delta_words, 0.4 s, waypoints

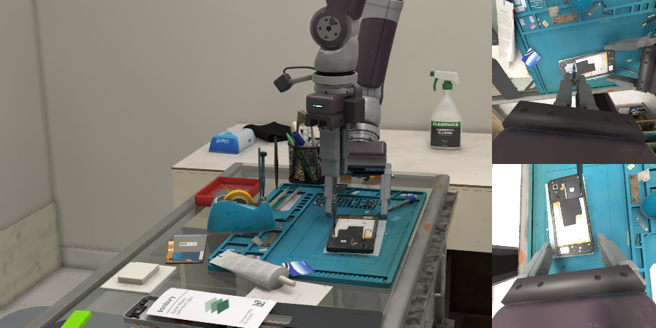R 177 460 1356, -12 80 -59, -98 0 20, 84. L 129 354 1260, -1 100 0, 61 1 79, 14. Base. Camera 486, -1 26 96, 100 3 0

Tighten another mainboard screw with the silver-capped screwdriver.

R away 1 tipaway 0 L up 1 cw 1 close 14 B500500500
